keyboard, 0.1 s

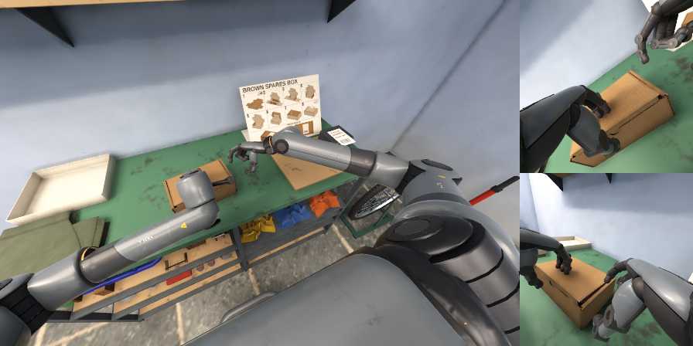R -78 490 452, -46 84 -29, -75 -20 63, 41, tips 17 7 117, 27 85 118, 6 44 74, -13 40 67. L -201 508 353, -6 99 11, 52 12 -84, 51, tips 17 -14 124, 27 -80 125, 6 -82 124, -16 -80 121. Base. Head -24 50. Camera 608, 0 76 65, 100 0 0

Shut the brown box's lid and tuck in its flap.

R> d4 r2 w1 x1 L> d1 f5 s1 x1
